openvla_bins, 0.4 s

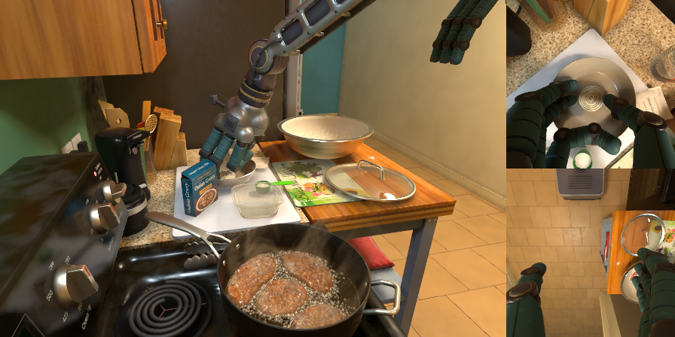R 632 -320 861, 2 92 40, -98 10 -18, 202, tips 0 -119 232, 37 116 235, 0 116 235, -37 116 235. L -80 1 936, -34 76 55, 50 -35 79, 60, tips 0 44 232, 37 -39 235, 0 -44 235, -37 35 156. Camera 421, -2 -92 -40

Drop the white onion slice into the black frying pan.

128 128 128 128 128 128 255 128 128 128 128 128 128 128 128 128 128 128 128 128 128 128 128 128 128 51 128 118 130 128 128 128 128 136 130 128 128 128
